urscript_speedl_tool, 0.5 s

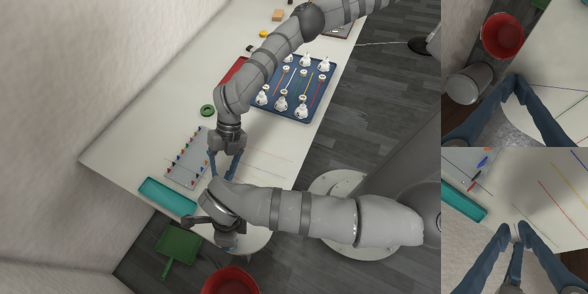R -70 620 281, -20 86 -47, 90 35 26, 14. L -52 676 120, -2 99 -14, 13 14 98, 0. Camera 688, -10 84 54, 99 12 0

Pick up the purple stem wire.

speedl(in_tool([0.011, 0.002, 0.011, 0.01, 0.00, 0.01]), a=5) # right
rq_move(255) # right
speedl(in_tool([0.000, 0.000, 0.000, 0.00, 0.00, 0.00]), a=5) # left
rq_move(255) # left
